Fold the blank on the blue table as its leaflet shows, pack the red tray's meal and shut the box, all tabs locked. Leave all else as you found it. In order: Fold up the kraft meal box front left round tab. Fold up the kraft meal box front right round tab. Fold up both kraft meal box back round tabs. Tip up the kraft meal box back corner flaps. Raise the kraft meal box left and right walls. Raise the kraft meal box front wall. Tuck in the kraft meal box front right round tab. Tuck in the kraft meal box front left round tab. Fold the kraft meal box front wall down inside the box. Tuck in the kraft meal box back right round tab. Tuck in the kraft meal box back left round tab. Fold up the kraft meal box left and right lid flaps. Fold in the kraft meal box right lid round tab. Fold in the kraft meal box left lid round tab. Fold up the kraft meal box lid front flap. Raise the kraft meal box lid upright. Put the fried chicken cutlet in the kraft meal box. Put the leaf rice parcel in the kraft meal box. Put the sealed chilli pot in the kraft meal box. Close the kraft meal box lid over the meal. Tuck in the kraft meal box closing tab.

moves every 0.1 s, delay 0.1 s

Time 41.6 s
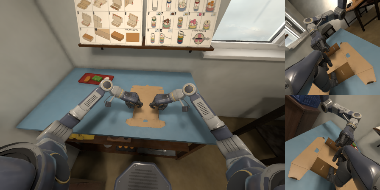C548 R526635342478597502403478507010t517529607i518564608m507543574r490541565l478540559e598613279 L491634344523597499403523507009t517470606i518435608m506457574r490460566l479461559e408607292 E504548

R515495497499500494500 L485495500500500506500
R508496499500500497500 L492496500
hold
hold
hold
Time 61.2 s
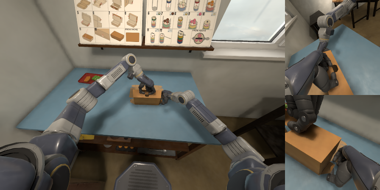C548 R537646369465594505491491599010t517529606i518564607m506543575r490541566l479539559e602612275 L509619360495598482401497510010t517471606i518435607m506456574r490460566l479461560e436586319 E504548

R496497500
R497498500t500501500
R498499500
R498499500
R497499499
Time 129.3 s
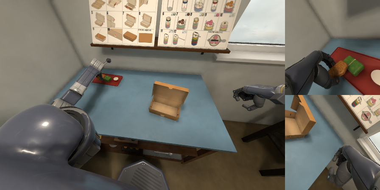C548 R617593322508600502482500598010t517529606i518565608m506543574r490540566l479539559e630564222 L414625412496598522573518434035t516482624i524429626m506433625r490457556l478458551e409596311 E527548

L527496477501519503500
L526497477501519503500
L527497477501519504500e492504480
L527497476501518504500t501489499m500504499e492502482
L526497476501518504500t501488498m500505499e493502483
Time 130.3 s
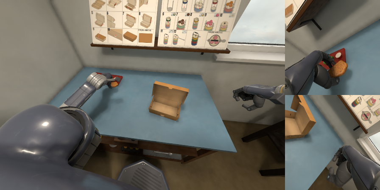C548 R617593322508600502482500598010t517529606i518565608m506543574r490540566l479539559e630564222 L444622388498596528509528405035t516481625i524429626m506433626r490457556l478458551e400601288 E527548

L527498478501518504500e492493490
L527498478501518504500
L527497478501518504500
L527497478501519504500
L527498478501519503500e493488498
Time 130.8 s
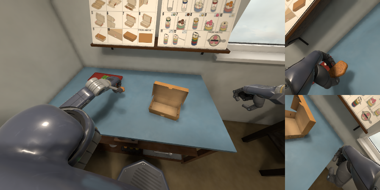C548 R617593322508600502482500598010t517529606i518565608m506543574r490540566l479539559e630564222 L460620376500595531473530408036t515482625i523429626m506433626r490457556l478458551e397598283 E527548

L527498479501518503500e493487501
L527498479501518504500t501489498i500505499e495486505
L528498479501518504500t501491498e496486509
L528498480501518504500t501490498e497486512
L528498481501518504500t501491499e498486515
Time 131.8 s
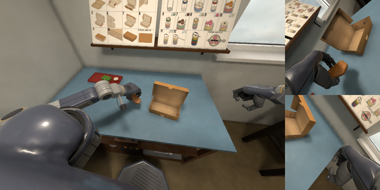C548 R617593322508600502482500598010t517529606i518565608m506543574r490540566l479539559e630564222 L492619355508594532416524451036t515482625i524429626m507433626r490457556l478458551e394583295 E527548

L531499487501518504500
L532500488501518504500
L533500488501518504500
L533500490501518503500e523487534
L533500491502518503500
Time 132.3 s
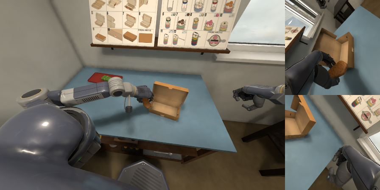C548 R617593322508600502482500598010t517529606i518565608m506543574r490540566l479539559e630564222 L510619347511595530403517483036t515482625i524429626m507433626r490457556l478458551e402577313 E527548

L531501494502518504500
L529502498501518504500t502489498m499505498
L524503502501517503500t501490498m499504498
L517503507501516503500t501489498
L511503508501511502500t501488498i499506499m500505498
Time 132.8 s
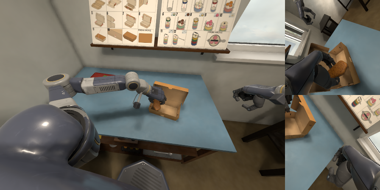C548 R617593322508600502482500598010t517529606i518565608m506543574r490540566l479539559e630565222 L527621346514595529402509518036t516482624i524429626m506433625r490457556l478458551e417572329 E527548

L506502506t501487498
L503501503500501500500t501489499m500504499
Lt501491499i500505499m500503499
hold
hold
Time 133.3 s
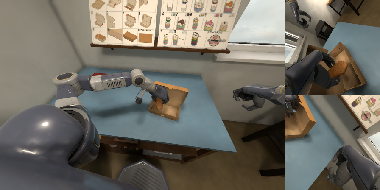C548 R617593322508600502482500598010t517529606i518565608m506543574r490540566l479539559e630564222 L530622349515595527404507528036t516482625i524429626m506433625r490457556l478458551e422574332 E527548

L499505500
L500511500e503503501
L500518501498500500500
L500524502496500501500
L500525502495500502500
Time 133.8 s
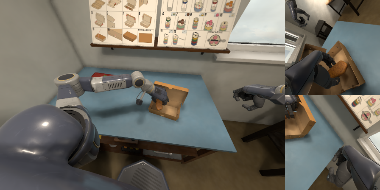C548 R617593322508600502482500598010t517529606i518565608m506543574r490540566l479539559e630564222 L531627349515595526404507528036t516482625i524429626m506433625r490457556l478458551e422575332 E527548

L500523501495501502500
L500517500495501501500
L500511500496500501500e506505502
L500507501498500501500e504501502
L500507502e504503501
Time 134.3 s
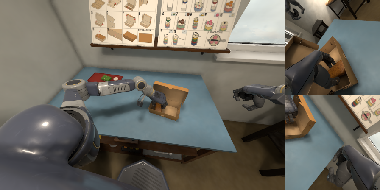C548 R617593322508600502482500598010t517529606i518565608m506543574r490540566l479539559e630564222 L531638350512598517404507528036t516482625i524429626m506433625r490457556l478458551e426582332 E527548

L500507502
L500505501
L500503500
L500502500t500493499i499503499m500503499
Lt500498500i500501500m500501500
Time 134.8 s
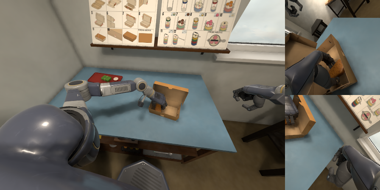C548 R617593322508600502482500598010t517529606i518565608m506543574r490540566l479539559e630564222 L531641351512598516404507528036t516482625i524429625m506433625r490457556l478458551e427584332 E527548

Lt500501500i500499500m500499500
Lt500502500i500498500m500498500
Lt500503500i500497500m500497500
Lt500504500i500496500m500496500
Lt500505500i500495500m500492500r500502503l501502504
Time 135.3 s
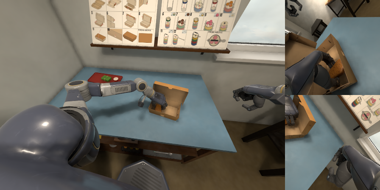C548 R617593322508600502482500598010t517529606i518565608m506543574r490540566l479539559e630564222 L531641351512598516404507528041t516484625i524427625m506430626r490457556l478458551e427584332 E527548

Lr501503504l500501503
Lt499503500r500501505l501502506
Lt499501500r500501503
Ll500500503
Lt500499500r500500502l500500502
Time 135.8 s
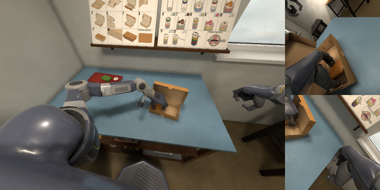C548 R617593322508600502482500598010t517529606i518565608m506543574r490540566l479539559e630564222 L531641351512598516404507528051t515489625i524422625m506423626r490460562l478460557e427584332 E527548

Lt500498500r500500502l500500502
Lr500500502
Lr500500502
L499499499r500500502
L499495497r500500502
L498489496t500499500
L496480493t500497500
L494474489t500502500i500495500m500495500e492485500
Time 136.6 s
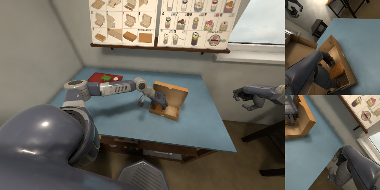C548 R617593322508600502482500598010t517529606i518565608m506543574r490540566l479539559e630564222 L531639350512598517404507528049t515487625i524422625m506423626r490460566l478461559e426583332 E527548

L490469483500498500500t500511500i500488500m500487500e488480498
L484468479500496500500t500511500e483477494
L471475487501493501500
L459484498502489502500
L454491507503487502500
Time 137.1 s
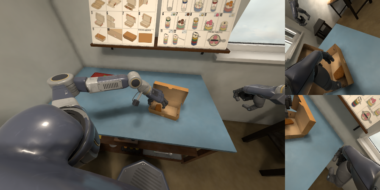C548 R617593322508600502482500598010t517529606i518565608m506543574r490540566l479539559e630564222 L523624343510598518403506522070t515496625i524411625m506410626r490460566l478461559e416572328 E527548

L454496513503487502500e468491469
L455498517502488503500e474491471
L456499519502488503500e477494471
L458499523503487502500e483497474
L460499526503487502500e485496477
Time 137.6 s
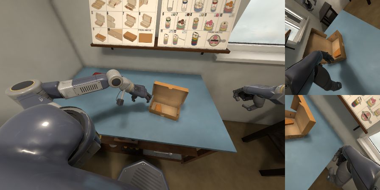C548 R617593322508600502482500598010t517529606i518565608m506543574r490540566l479539559e630564222 L497621351501597525400502497072t515497625i524410625m506410626r490460566l478461559e399568311 E527548

L461498529503488502500e489495482
L463498530502488502500e494497488
L464498531502487502500e497498492
L465498532503487503500e497494495
L466499533503487503500e499497499
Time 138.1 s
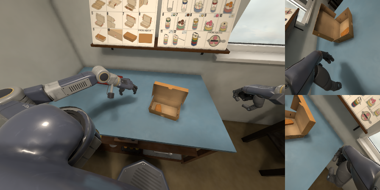C548 R617594322508600502482500598010t517529606i518565608m506543574r490540566l479539559e630565222 L476621367491596528404499473072t515497625i524410625m506410626r490460566l478461559e393567301 E527548

L467498534503487502500e501498502
L467497535503488502500e501495503
L467498535503488502500
L468498536504487502500
L469498536504487502500e505498510
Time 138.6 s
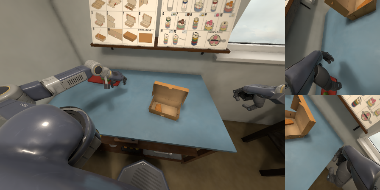C548 R617593322508600502482500598010t517529606i518565608m506543574r490540566l479539559e630564222 L456620387480594529413497451072t515497625i524410625m506410626r490460566l478461559e394565301 E527548

L469498536503488503500e508496515
L469498536503488503500e509496516
L469498536503487502500
L469498536503487502500
L469500536503487502500
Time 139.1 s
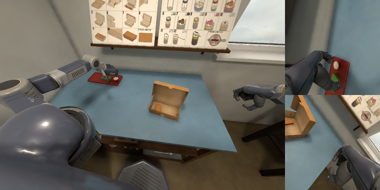C548 R617593322508600502482500598010t517529606i518565608m506543574r490540566l479539559e630564222 L438619408469591528428497431072t515497625i524410625m506410626r490460566l478461559e398563309 E527548

L470501536504487502500e515500520
L472503534504488503500
L475505530504488503500
L483511520503487502500
L490515512503488502500
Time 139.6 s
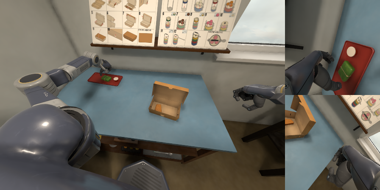C548 R617593322508600502482500598010t517529606i518565608m506543574r490540566l479539559e630564222 L422621427459588524447498415072t515497625i524410625m506410626r490460566l478461559e406565319 E527548

L496514505502493502500
L500510500501497501500
L501505499
hold
hold
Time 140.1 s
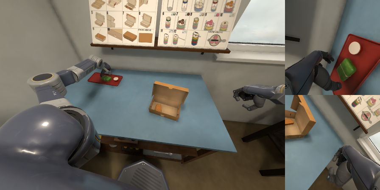C548 R617593322508600502482500598010t517529606i518565608m506543574r490540566l479539559e630564222 L419627430455587520458499409072t515497625i524410625m506410626r490460566l478461559e410568323 E527548

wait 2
L500503499501500500500
L500509499
L500515499e504506504
L500519500e506507505
L500519500
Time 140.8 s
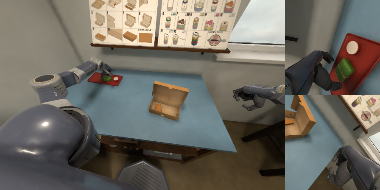C548 R617593322508600502482500598010t517529606i518565608m506543574r490540566l479539559e630564222 L419631431455587521458500409072t515497625i524410625m506410626r490460566l478461559e410569323 E527548

L500516499
L500510499
L500504499
L500501498
L500500498
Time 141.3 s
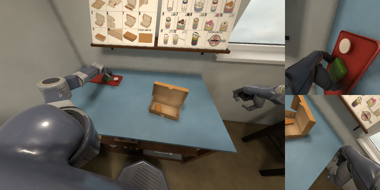C548 R617593322508600502482500598010t517529606i518565608m506543574r490540566l479539559e630565222 L419639431455587521458500409072t515497625i524410625m506410626r490460566l478461559e412574324 E527548

hold
Lt500497500i500504500m500504500
Lt500496500i500505500m500505500
Li500505500
Lt500496500i500505500m500505500
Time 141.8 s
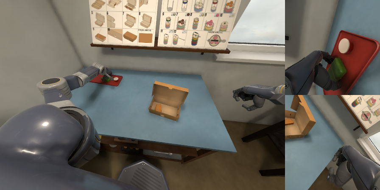C548 R617593322508600502482500598010t517529606i518565608m506543574r490540566l479539559e630564222 L419639431455587521458500409065t515494625i524414625m506414626r490460566l478461559e412574324 E527548

Lt500496500i500505500m500505500
Li500505500m500505500
Lt500496500i500505500m500505500
Lt500496500i500505500m500506500
Lt500501500i500501500m500506500
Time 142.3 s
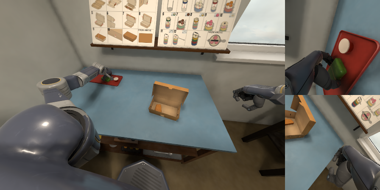C548 R617593322508600502482500598010t517529606i518565608m506543574r490540566l479539559e630564222 L419639431455587521458500409054t515490625i524421625m506420626r490460566l478461559e412574324 E527548

Lt500498500i500501500m500501499
Lt500492500i499502500m500502499r500500499l501500499
Lt500486499i499505499m500503498r500500497l501500497
Lm500505499
Lt501488499i500507499m500507499r500500497
Lr500500497l501500498
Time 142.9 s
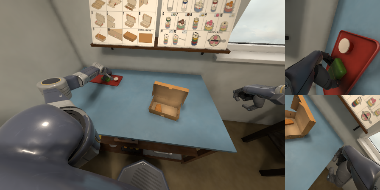C548 R617593322508600502482500598010t517529606i518565608m506543574r490540566l479539559e630564222 L419639431455587521458500409051t515488625i523422625m506422625r490460563l479461557e412574324 E527548

Ll501499498
Lr500500497l500500498
Lr500500497l500500498
hold
Lr500499497l500499498
L501498499
hold
Lr500499499l500499499
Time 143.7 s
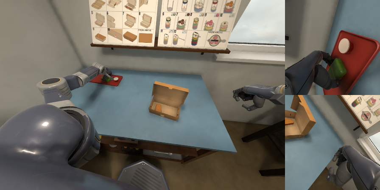C548 R617593322508600502482500598010t517529606i518565608m506543574r490540566l479539559e630564222 L419639431455587521458500409051t515488625i524422625m506422626r490459557l479459552e412574324 E527548

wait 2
L500493498r499498499
L501487498
L502479496
L505473492
L514474482500501500500e489481492
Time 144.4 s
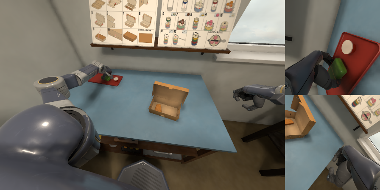C548 R617593321508600502482500598010t517529606i518565608m506543574r490540566l479539559e630564222 L419635430455587521458500409051t516488625i524422625m506422626r490457556l478458551e410571323 E527548

L524479471500504500500e485481487
L529485464500509500500e482485481
L531490461500512500500e483491480
L532493460499514500500e485494479
L532494460499514500500e487493481
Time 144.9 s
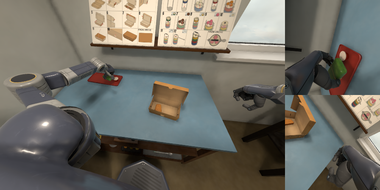C548 R617593322508600502482500598010t517529606i518565608m506543574r490540566l479539559e630564222 L432624415457586527447501415051t516488625i524422625m506422626r490457556l478458551e401562314 E527548

L532495460500514500500e490494484
L532496460499514500500e491496485
L532497460499514499500t499488499e493496487
L533498460500515499500e494496488
L533498460500515500500
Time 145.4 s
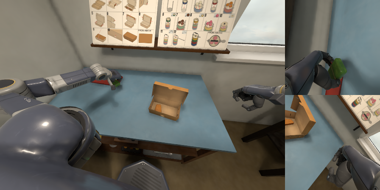C548 R617594322508600502482500598010t517529606i518565608m506543574r490540566l479539559e630565222 L450623394466586537427500432051t516488625i524422625m506422626r490457556l478458551e395560303 E527548

L533497461499514500500
L533498462499514500500
L534498463500514500500e500498499
L535498464500514499500e501497502
L536498465499514499500
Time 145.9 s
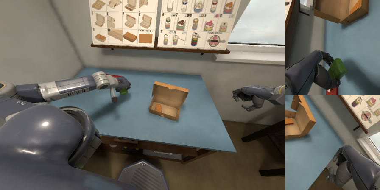C548 R617593322508600502482500598010t517529606i518565608m506543574r490540566l479539559e630565222 L469621374477586545411500455051t515488625i524423625m506422626r490457556l478458551e393559299 E527548

L537498467499514500500
L538499468500514500500
L539498469500514500500
L540498471500514500500e515503526
L542499475500514500500e522502532
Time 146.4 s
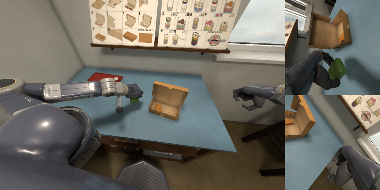C548 R617593322508600502482500598010t517529606i518565608m506543574r490540566l479539559e630564222 L491620356490587549402500481051t515488625i524423625m506422626r490457556l478458551e396560306 E527548

L543500478500514499500t501488499
L545499481500514499500
L546499484500514500500
L546500486499514500500
L546501487500514500500e540498531
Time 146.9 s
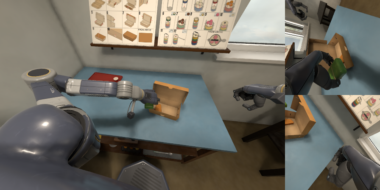C548 R617593322508600502482500598010t517529606i518565608m506543574r490540566l479539559e630564222 L516620345504586550400500508051t515488625i524423625m506422626r490457556l478458551e411562325 E527548

L543501491500514499500
L539502495500514499500
L532503499500510499500
L526502501500505500500
L518501501
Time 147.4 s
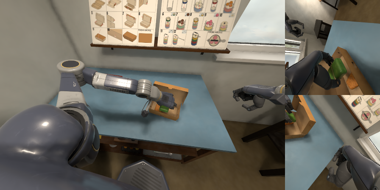C548 R617593322508600502482500598010t517529606i518565608m506543574r490540566l479539559e630564222 L539622341516587547405500532051t515488625i524423625m506422626r490457556l478458551e431562338 E527548

L510500500
L504500500
hold
L499499499500500499500
hold
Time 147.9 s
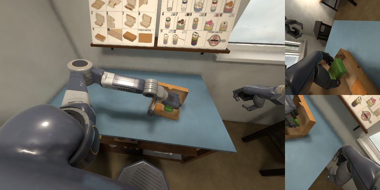C548 R617593322508600502482500598010t517529606i518565608m506543574r490540566l479539559e630564222 L545623342516587547406500533051t515488625i524423625m506422626r490457556l478458551e437563340 E527548

L499500499
L499505501
L500513503
L501522503e503512501
L501527502
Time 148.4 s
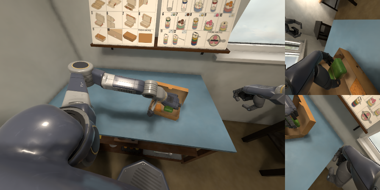C548 R617593322508600502482500598010t517529606i518565608m506543574r490540566l479539559e630564222 L545626342517587547406500533051t515488625i524423625m506422626r490457556l478458551e437565340 E527548

L500526500
L499521499
L498514499
L498507500
L495502502
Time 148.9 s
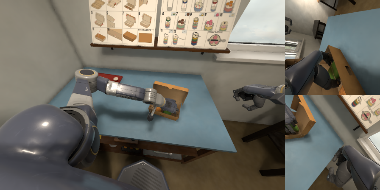C548 R617593322508600502482500598010t517529606i518565608m506543574r490540566l479539559e630564222 L546638343517587547406500533051t515488625i524423625m506422626r490457556l478458551e438574339 E527548

L491500503
L489499504
L489500504
L492500503
L496501501t501491499i500504500m500504499
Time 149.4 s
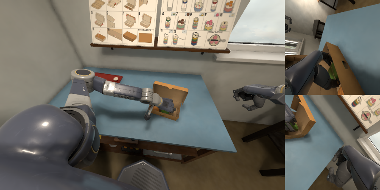C548 R617593322508600502482500598010t517529606i518565608m506543574r490540566l479539559e630564222 L541639345517587547406500533051t515488625i524423625m506422626r490457556l478458551e434573338 E527548

Lt500497500i500501500m500502500
Lt500501500i500499500m500499500
Lt500502500i500498500m500498500
Lt500503500i500497500m500497500
Li500497500m500497500
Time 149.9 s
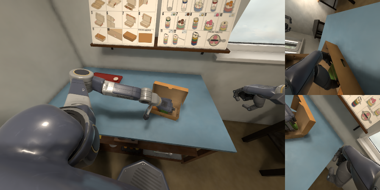C548 R617593322508600502482500598010t517529606i518565608m506543574r490540566l479539559e630564222 L541640346517587547406500533054t516490625i524421625m507421626r490457556l478458551e434573338 E527548

Lt500502500
hold
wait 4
L498500499
hold
hold
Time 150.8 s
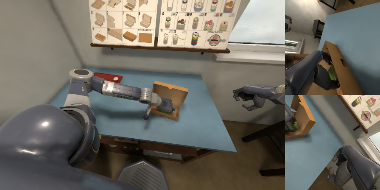C548 R617593322508600502482500598010t517529606i518565608m506543574r490540566l479539559e630564222 L540640346517587547406500533059t516492625i524418625m507418626r490457556l478458551e433573338 E527548

hold
L499494500
L499488499t500501500
L498480497t499500500i500499500m500498500r500501501l500501501e501481502
L496473495500499500500t500498500r500501502l500501504
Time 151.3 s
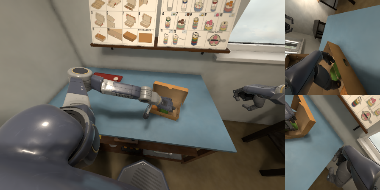C548 R617593322508600502482500598010t517529606i518565608m506543574r490540566l479539559e630564222 L540636345517587547406500533059t516492625i524418625m507418626r490457556l478458551e433571338 E527548

L488470488499497500500r500502506l500501503
L478472482498494499500t500498500r500501504l501501505
L466480490497491497500r500501507l501501504
L456488502496488497500i499499500l500500503
L452493510496486497500r500501503l500500502
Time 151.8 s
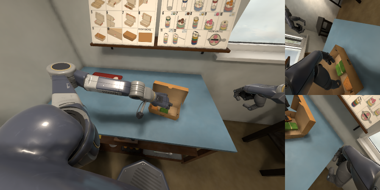C548 R617592322508600502482500598010t517529606i518565608m506543574r490540566l479539559e630564222 L528622341514588546403504522059t515490625i524417625m507416626r490459563l478460557e422562333 E527548

L453496513495486497500r500500502e460491465
L454498516495486497500e466486464
L455499518496486498500l501500501
L456500520495486498500
L457498524495486497500
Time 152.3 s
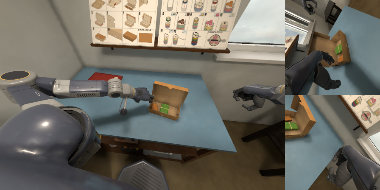C548 R617593322508600502482500598010t517529606i518565608m506543574r490540566l479539559e630564222 L502621349507591540401510494059t515490625i523416625m507416626r490460566l478460559e401558313 E527548

L459498528496486497500l500501501
L461498531496486497500
L464498534495486497500e494500488
L466498535495486497500e497503494
L467498537496486497500e499506498
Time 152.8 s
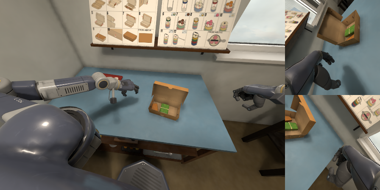C548 R617593322508600502482500598010t517529606i518565608m506543574r490540566l479539559e630564222 L481621366503594533407515467059t515490625i523416625m507416626r490460566l478461560e393555300 E527548

L469498538496486497500
L471497539496486497500
L472497541496486498500e505503512
L474497542496486498500e508502517
L475497542496486497500e510501519
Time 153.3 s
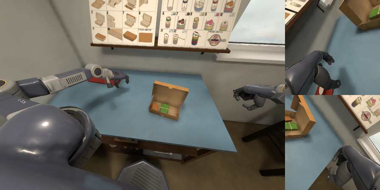C548 R617593322508600502482500598010t517529606i518565608m506543574r490540566l479539559e630564222 L464620388500597525420515442059t515490625i523416625m507416626r490460566l478461560e394559301 E527548

L475499542496486497500
L474498542496486497500
L475499542496486497500
L475501541496486498500e519502526
L477502538496486498500e520502526
